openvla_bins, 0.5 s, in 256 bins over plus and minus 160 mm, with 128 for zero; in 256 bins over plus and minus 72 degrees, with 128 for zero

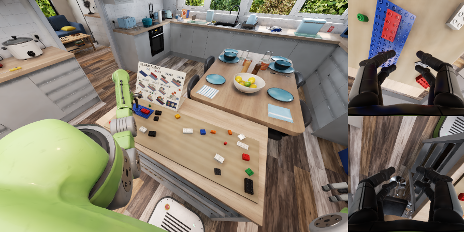R 667 323 472, 0 66 75, -100 -7 6, 43, tips 18 -30 147, 18 29 147, -18 29 147, -18 -30 147. L -294 -48 834, 1 66 75, -8 75 -65, 44, tips 19 29 147, 18 -30 147, -18 -31 146, -18 30 147. Base. Camera 677, 0 -66 -75

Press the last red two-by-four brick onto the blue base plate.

128 128 128 128 128 128 88 128 128 128 128 128 128 128 128 128 128 128 128 49 160 110 128 91 86 89 128 128 128 128 128 128 128 128 128 128 128 128 128 128 128
